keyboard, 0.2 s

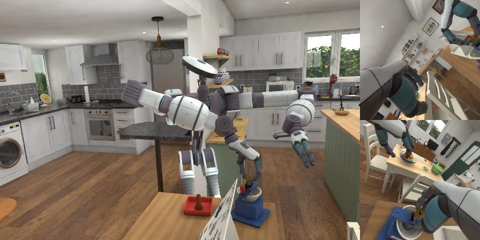R 282 500 1081, 0 100 -1, 75 -1 -66, 22, tips 22 37 153, 34 79 154, 9 79 154. L 555 462 1112, 18 82 -55, 29 49 82, 45, tips 22 -25 153, 34 -91 154, 9 -91 155. Base. Camera 691, -1 20 98, 100 5 0

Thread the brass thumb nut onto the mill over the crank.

R> f4 k1 j1 x15
